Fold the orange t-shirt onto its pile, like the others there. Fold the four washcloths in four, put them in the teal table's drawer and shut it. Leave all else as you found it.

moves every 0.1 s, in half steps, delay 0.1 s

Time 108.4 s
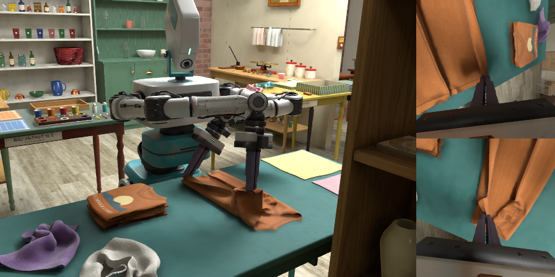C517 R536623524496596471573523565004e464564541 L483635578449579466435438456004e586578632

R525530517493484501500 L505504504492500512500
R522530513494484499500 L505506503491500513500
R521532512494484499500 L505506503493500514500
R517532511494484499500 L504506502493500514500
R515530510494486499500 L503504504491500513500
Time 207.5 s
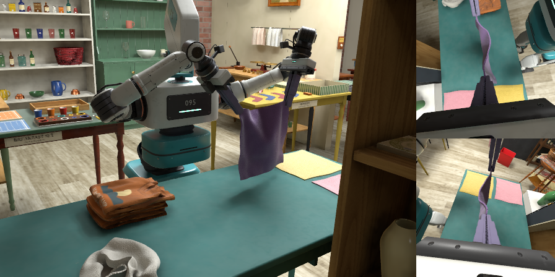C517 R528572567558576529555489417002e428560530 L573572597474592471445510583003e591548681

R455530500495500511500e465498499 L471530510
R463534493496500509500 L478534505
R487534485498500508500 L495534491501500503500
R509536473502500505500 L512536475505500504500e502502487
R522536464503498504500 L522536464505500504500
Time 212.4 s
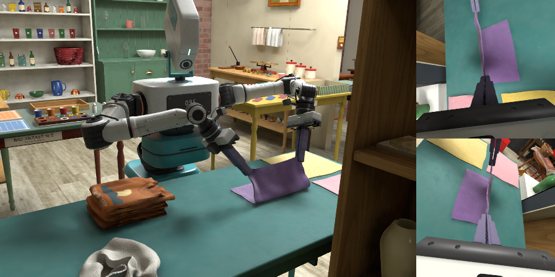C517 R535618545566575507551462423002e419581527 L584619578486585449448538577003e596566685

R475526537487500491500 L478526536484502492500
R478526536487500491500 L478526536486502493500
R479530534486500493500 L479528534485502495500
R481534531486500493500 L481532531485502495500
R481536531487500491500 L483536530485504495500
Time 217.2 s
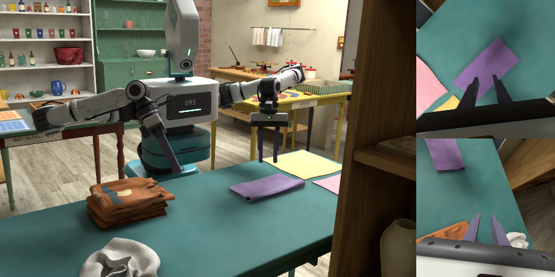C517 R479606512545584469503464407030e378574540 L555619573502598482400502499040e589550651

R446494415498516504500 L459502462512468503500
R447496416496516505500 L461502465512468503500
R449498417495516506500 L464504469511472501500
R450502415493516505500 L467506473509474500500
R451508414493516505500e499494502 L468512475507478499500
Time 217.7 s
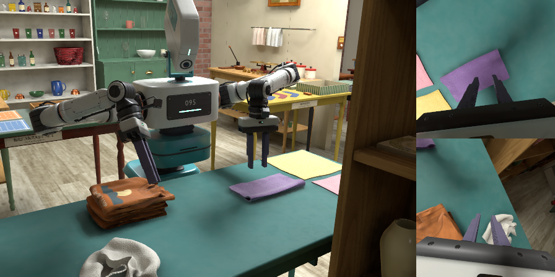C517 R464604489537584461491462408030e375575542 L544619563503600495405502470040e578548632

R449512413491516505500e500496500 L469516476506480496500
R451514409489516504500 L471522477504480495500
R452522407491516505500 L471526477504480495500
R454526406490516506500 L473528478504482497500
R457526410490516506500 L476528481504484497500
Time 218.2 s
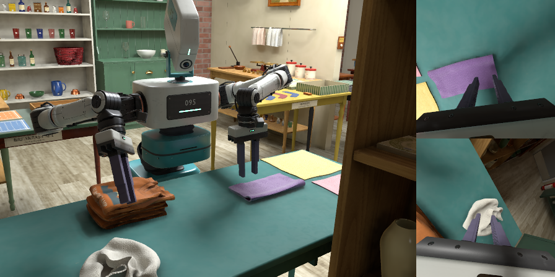C517 R451608464527583451480455413030e377575541 L536624556506600502413507451040e568549620

R474516445 L487518489503490499500
R491506482
L500498500
L500498500498500499500
hold
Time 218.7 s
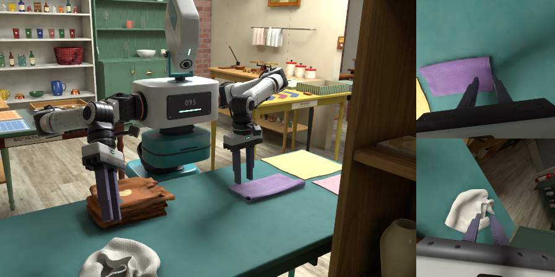C517 R446612452521581446475451417030e379576539 L533628554507600505417508445040e564551615

hold
L500516500
L500532500501500498500
L500540500
L501538498503500499500
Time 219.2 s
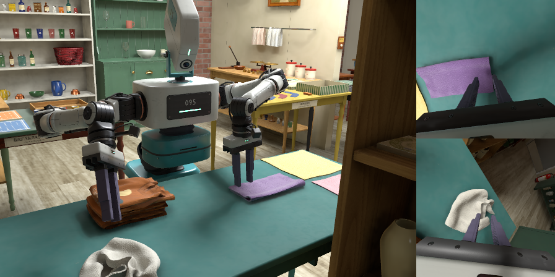C517 R446612452521581446475451417030e379576539 L533631553508600505417509445040e564552615

L501536498503500499500
L500530500501500498500
L500522500
L500516500
L500510500
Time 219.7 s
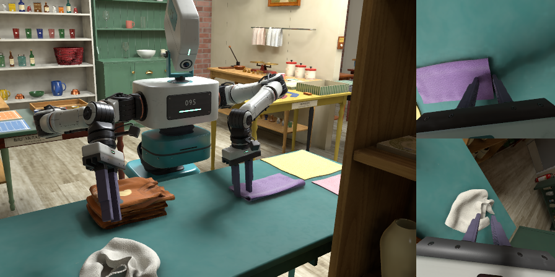C517 R446612452521581446475451417030e379576539 L533640553509599506417511445040e563557612

L500506500
hold
L500506500500500500500
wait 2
L505506503500500500493
L511506505
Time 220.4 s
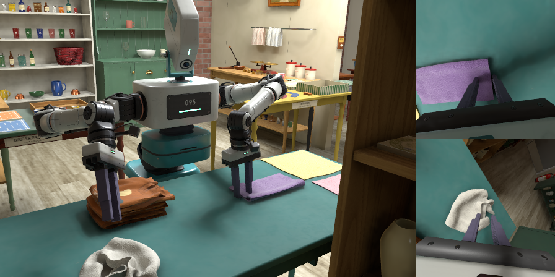C517 R446612452521581446475451417030e379576539 L533641553510599506417511445040e563557612

L513506509500500500493
L515506510
L513506509
L510506507502500501493
hold
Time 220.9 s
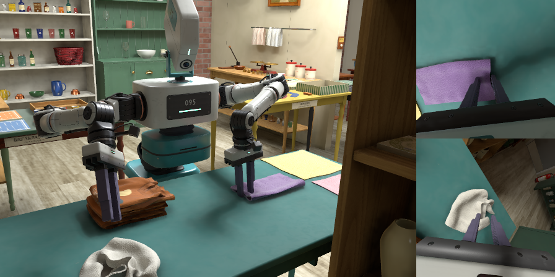C517 R446612452521581446475451417030e379576539 L536641555510599506417512445027e565557614

L504506502500500500493
L502506501
L500506500500500500493
hold
L498508499499500502494
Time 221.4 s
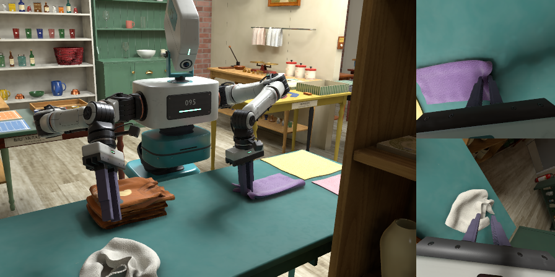C517 R446612452521581446475451417030e379576539 L536641555510599506417512445015e566556614

hold
hold
hold
L505486504496500507495e517488520
L512466508493500514500e535480537
L518458513489500517500
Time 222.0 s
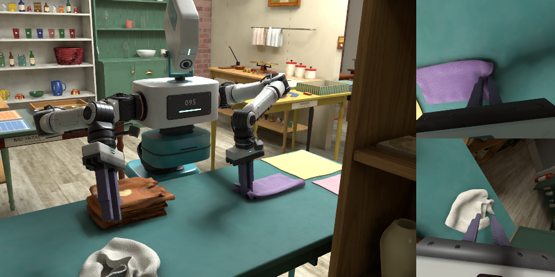C517 R446612452521581446475451417030e379576539 L536639555508600505417510445013e567555616

L520458514489500517500
L520462514492500516500
L522464513492500516500
L524468514490500515500
L525470517490500515500
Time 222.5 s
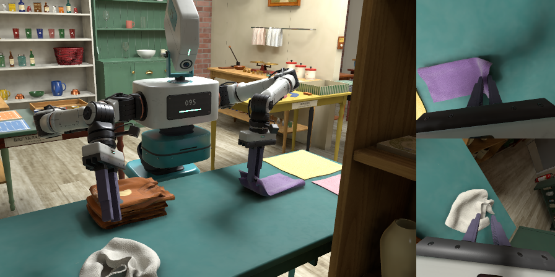C517 R446612452521581446475451417030e379576539 L542629559493600495417492445013e579553630

L529474519490500515500
L529476519490500515500
L531482519492500516500
L531484519492500516500
L531488519490500515500
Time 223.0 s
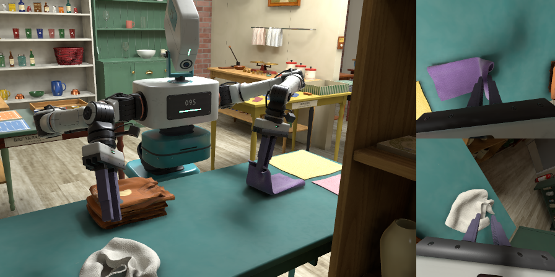C517 R446612452521581446475451417030e379576539 L549622564479597485420474446013e589555645

L532492520490500515500
L532496520490500515500
L532500520490500515500
L532506520490500515500
L531508519492502516500
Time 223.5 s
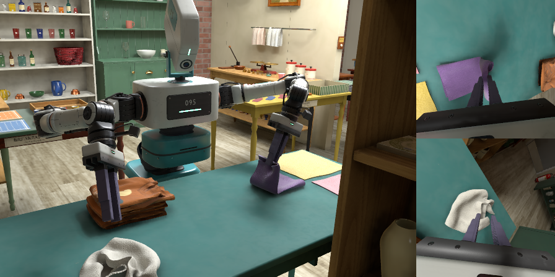C517 R446612452521581446475451417030e379576539 L558620570465591476425458450013e595562660

L531512519490500515500
L529516519490500515500
L527520518490500515500
L527522518490500515500
L525524517490500515500
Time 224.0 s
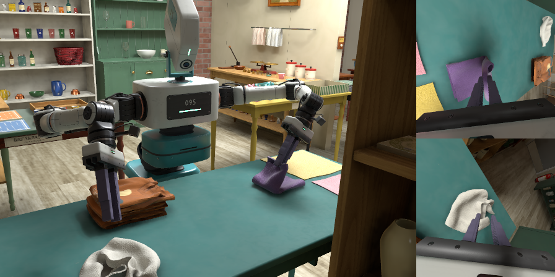C517 R446612452521581446475451417030e379576539 L566623575452582468432443455013e597570672

L523526516490500515500
L521530512490500515500
L519532511489500517500
L517532511490500515500
L515530510491500513500
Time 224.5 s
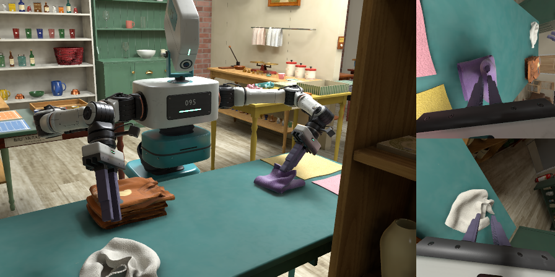C517 R446612452521581446475451417030e379576539 L572631579441570460441429461013e597578679

L509520504496500509500
hold
hold
hold
hold
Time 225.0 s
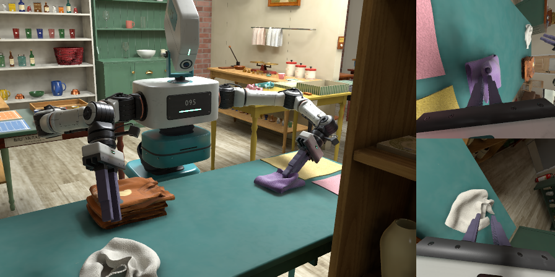C517 R446612452521581446475451417030e379576539 L574635581436564458446424464013e597581681

hold
L503498504
L506496505
L506496505
hold
hold
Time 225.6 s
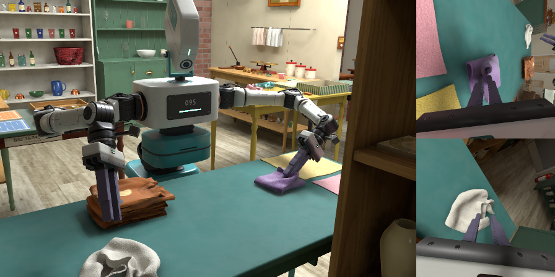C517 R446612452521581446475451417030e379576539 L575635581436565458446424464013e597581681

hold
L500498500500500500512
L502496501
L505494503
L511492505
L517486511
L522480515
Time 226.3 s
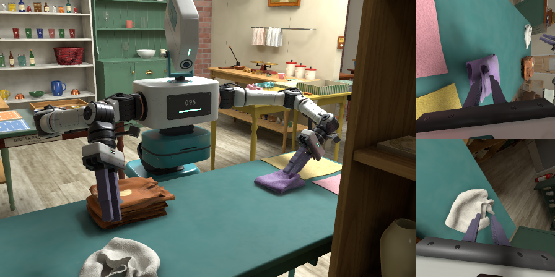C517 R446612452521581446475451417030e379576539 L576633582436565458446424464025e597580682

L527474518503500495500
Re502500501 L529468519508500488500e500474504
L522468513511504483500
L514468507511508483500
L509470504510510485500
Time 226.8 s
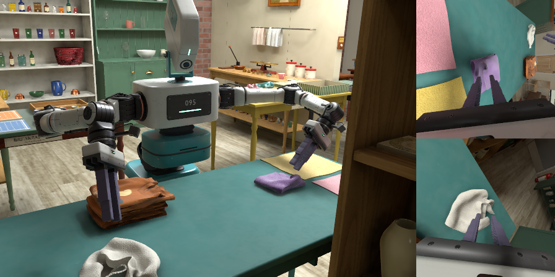C517 R446612452521581446475451417030e379576539 L583626587441571461440430461025e597576683

L508470506510510485500
L505468504508512484500
L502466501508512484500
L500466500509514482500
L500468500508514484500
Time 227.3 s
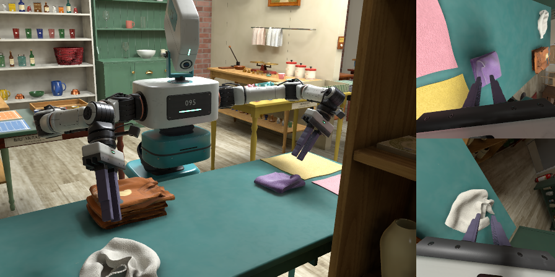C517 R446612452521581446475451417030e379576539 L584617588449582473427443462025e597570677

L500480500504508491500
hold
hold
hold
R499502484496492503491 L498496499489510495500
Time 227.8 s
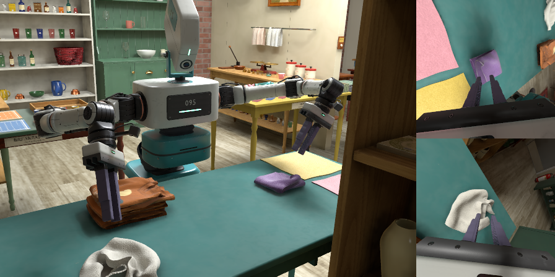C517 R446612452521581446475451417030e379576539 L585613588454587480421450465025e597567673

R497506470495482506500 L497492496478518489500
R497508465495476506500 L498490495473522487500
R496508467495476506500 L498492495473522487500
R498508468494478508500 L495492496473522487500
R499510470494478508500 L496492494473522487500
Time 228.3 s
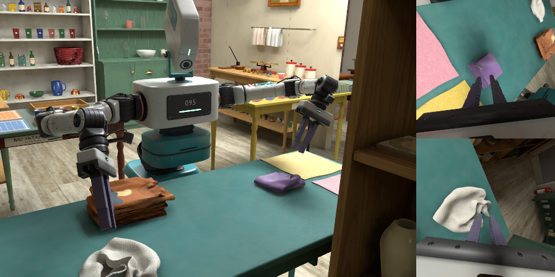C517 R445613444526580446493446416021e381577538 L584611587459586469412454490025e597568678

R498512472494478508500 L495492491473522487500
R498512472493478505500 L495490491473520487500
R499512475493478505500 L495492493473520487500
R498512477495478506500 L493492492473522487500
R502514479495480506500 L492492489474524489500
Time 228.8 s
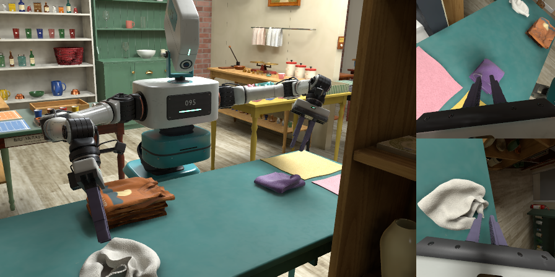C517 R445617437533579448514442420021e385578536 L583609585463582456407468518025e596571686

R502516479495482506500 L492492489474524494500
R499518479495484506500 L490492488475526497500
R500518482496484505500 L488492488474526498500e499506506
R500520482496486503500 L486492487474526498500e499504506
R502520483496486503500 L486492487474526498500
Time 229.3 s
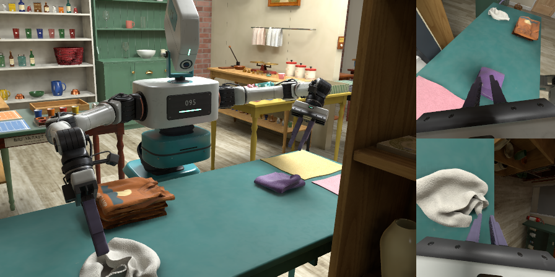C517 R445621432537579451530440426021e390579533 L580606581456572447413481546025e596573689

R501520485496486505500 L486494484474526498500
R503522486497486505500 L484494483474526498500
R502524487497486505500 L485492481474526498500
R503524490496486505500 L486494484476526499500
R501516494 L491496491487516500500
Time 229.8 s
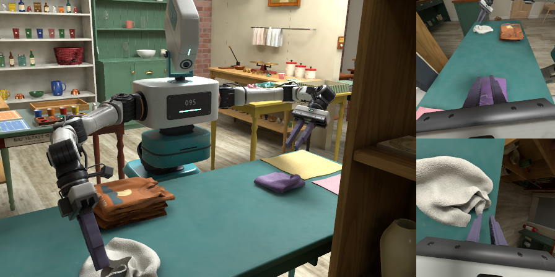C517 R446627428541579454542439433021e397581531 L576604577444560443427497569025e596576688

L497498496496506500500
R500500500500500500500 L500500500
hold
hold
R500512500
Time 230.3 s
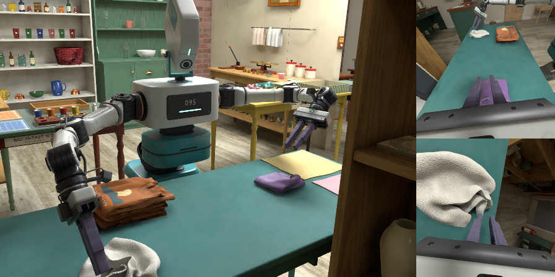C517 R446629427541578454544438435021e398582531 L575604576441557444431500573025e597577686

R500526500
R500532500
R500528500
R500522500
R501518498
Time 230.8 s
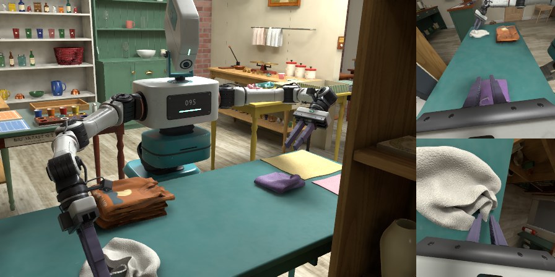C517 R446635427541579454544438434021e398585531 L575604576441558444431500572025e597577686

R501510498
hold
hold
R500502500500500500493
R501502498
R501502498
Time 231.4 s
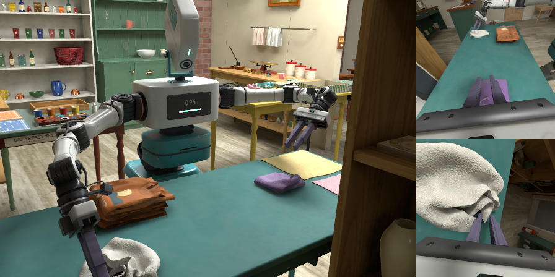C517 R446637427541578454544438435021e399586531 L575604576441558444431500572025e597577686

hold
hold
R500500500500500500494
hold
R500500500500500500497
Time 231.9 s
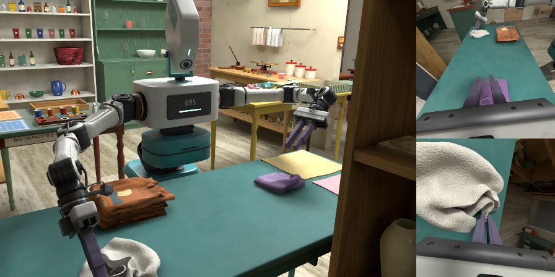C517 R446637427541578454544438435007e399586531 L575604576441558444431500572025e597577686

hold
hold
R503458512497500501500
R506418523493500501497
R508400529491500500500
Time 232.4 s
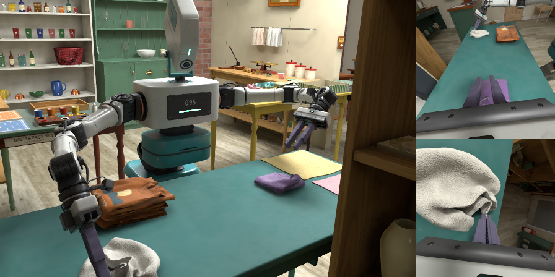C517 R447631428541578452544437436003e397585531 L575604576441558444431500572025e597577686

R510404529491498500500
R512404530490498502500
R514402531489498504500
R517402533489498504500e481468511
R517402533487496505500
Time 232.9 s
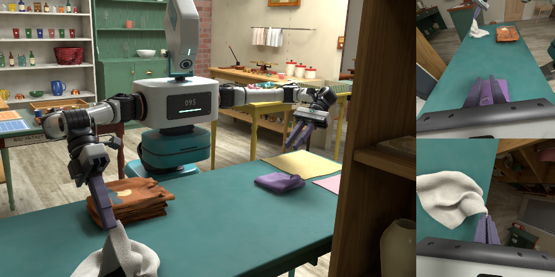C517 R450605437540574445546432442003e386577535 L575604576441558444431500573025e597577686

R520404537486496506500
R522406537488496507500
R525408539488496507500
R529414541488496507500
R533424543488494510500
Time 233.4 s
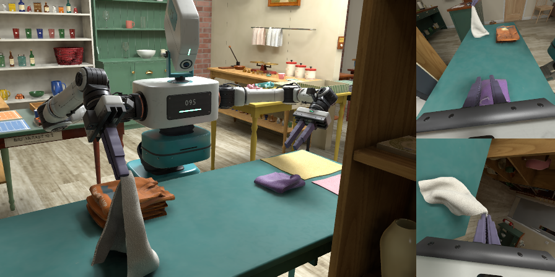C517 R455579447538568438552429453003e384570537 L575604576441558444431500572025e597577686

R537432547490492515500
R543434552493490519500
R550436558495490524500
R556440563494490526500
R561446567495488524500e554446495
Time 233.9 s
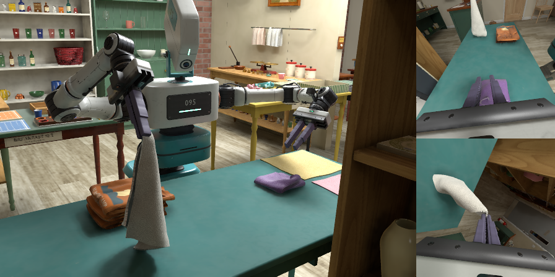C517 R466561462531569435567435463003e392561535 L575604576441558444431500572025e597577686

R562454568497488525500
R563462571497490525500
R562478573498490528500
R559490571498492528500
R556498572502494528500e561446516
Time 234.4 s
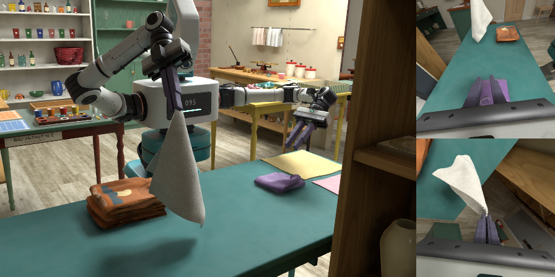C517 R483551481520573434584452473003e408548535 L575604576441558444431500572025e597577686

R556500576503496530500e562428533
R554500580503498530500e565422545
R554502580505498531500e569426554
R554502580506498529500e577432562
R553502584506498529500e582438569
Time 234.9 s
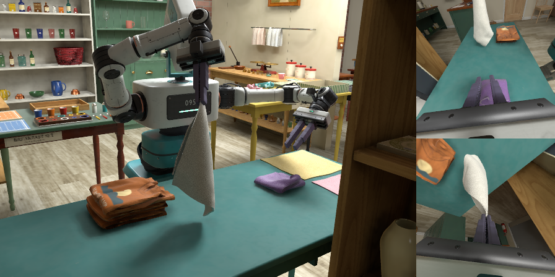C517 R497551503500577436594478474002e426530544 L575604576441558444431500572025e597577686

R554502586503498530500e587448578
R550500580504498529500e586460580
R531500551503498517500e554480553
Re515492519
R498502499
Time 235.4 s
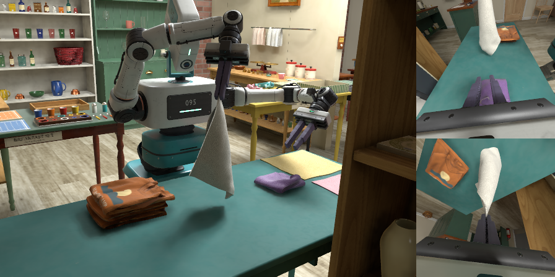C517 R508551521484577438597500475002e446518564 L575604576441558444431500572025e597577686

hold
hold
R500500500499500502500
R500500500
hold
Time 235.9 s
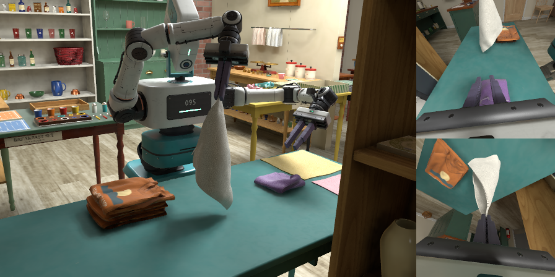C517 R508551521484577438597500475002e446517564 L575604576441558444431500572025e597577686

hold
hold
hold
hold
hold
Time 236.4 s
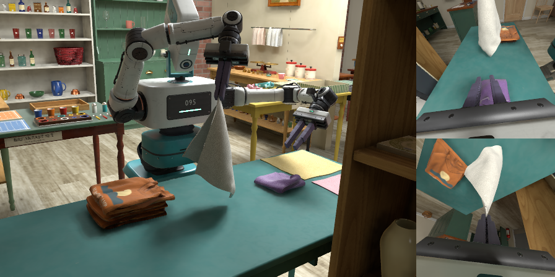C517 R508551521484576438597500475002e446517564 L575604576441558444431500572025e597577686

hold
hold
hold
hold
hold
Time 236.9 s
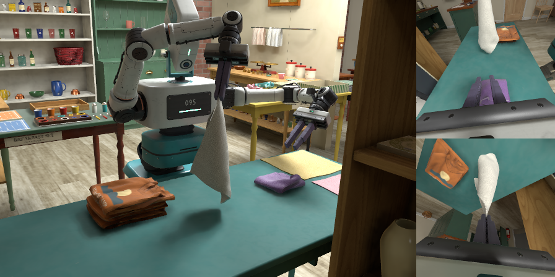C517 R508551521484576438597500475002e446517564 L575604576441558444431500572025e597577686

hold
hold
hold
hold
hold
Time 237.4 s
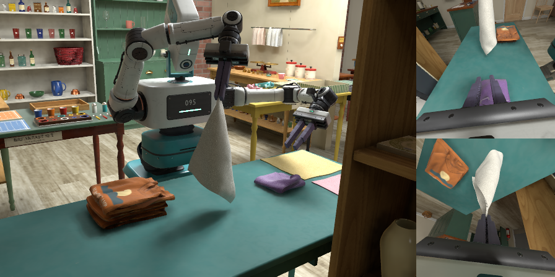C517 R508551521484576438597500475002e446517564 L575604576441558444431500572025e597577686

hold
hold
hold
hold
hold
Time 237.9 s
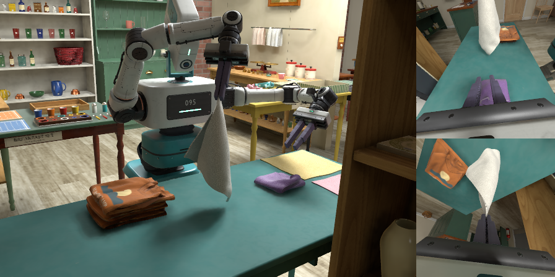C517 R508551521484576438597500475002e446517564 L575604576441558444431500572025e597577686

hold
hold
hold
hold
hold
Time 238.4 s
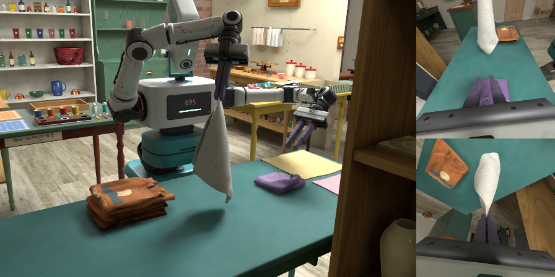C517 R508551521484576438597500475002e446517564 L575604576441558444431500572025e597577686

hold
hold
hold
hold
hold
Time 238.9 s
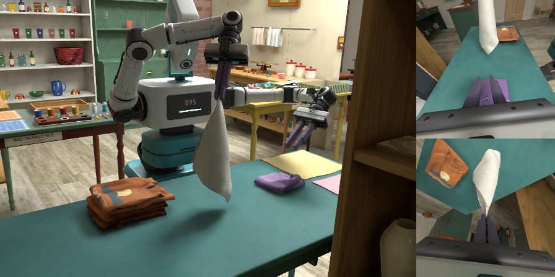C517 R508551521484576438597500475002e446517564 L575604576441558444431500572025e597577686

hold
hold
hold
hold
hold
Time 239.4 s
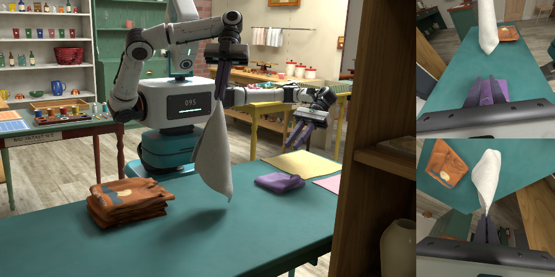C517 R508551521484576438597500475002e446517564 L575604576441558444431500572025e597577686

hold
hold
hold
hold
hold
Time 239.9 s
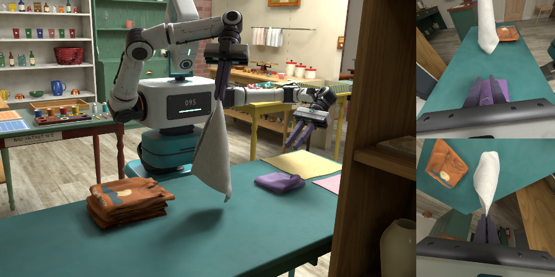C517 R508551521484576438597500475002e446517564 L575604576441558444431500572025e597577686

hold
hold
hold
hold
hold
